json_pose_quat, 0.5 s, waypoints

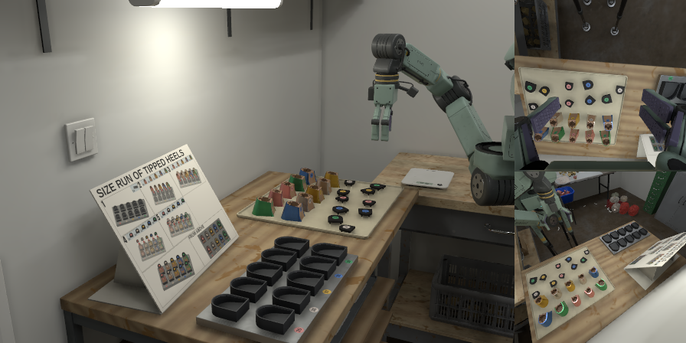R 532 18 1123, 0 0 -100, 0 100 0, 120. Base. Camera 300 1473 1451, 38 -88 -29, -92 -39 -2
{"arm": {"position": [0.532, 0.018, 1.123], "rotation": [0.001, 0.000, 1.000, 0.001], "gripper": 0.120}, "base": [0.000, 0.000, 0.000]}

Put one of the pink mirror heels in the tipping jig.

{"arm": {"position": [0.533, 0.019, 1.122], "rotation": [0.000, 0.000, 1.000, 0.000]}, "base": [0.048, 0.063, -0.031]}
